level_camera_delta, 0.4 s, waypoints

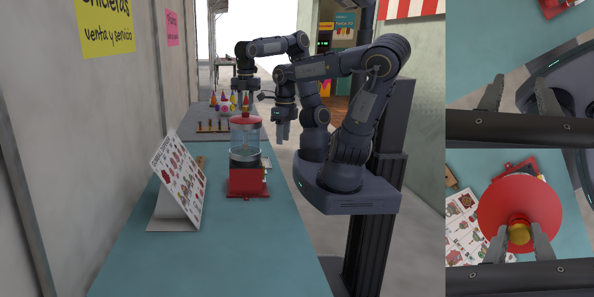R 88 268 1223, 0 100 0, 92 0 -38, 31. L 206 339 1020, 0 100 1, 58 -1 82, 42. Base. Camera 641, -1 34 94, 100 2 0

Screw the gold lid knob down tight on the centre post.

R500500500500505500515 L500500500 B500500500
